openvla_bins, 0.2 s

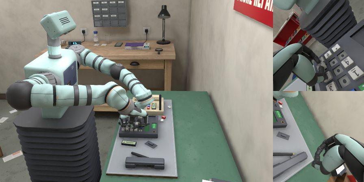R 12 150 942, 3 90 43, 94 -17 29, 0, tips 15 33 90, 17 43 91, 6 37 57. L -51 189 1236, 3 90 43, 100 -4 0, 5, tips 15 -26 91, 15 -49 92, 5 -38 53. Base. Camera 756, -3 -90 -43

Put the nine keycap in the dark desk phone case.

128 128 128 128 128 128 0 128 128 128 128 128 128 128 128 128 129 130 129 128 128 128 0 128 128 128 128 128 128 128 128 128 128 128 128
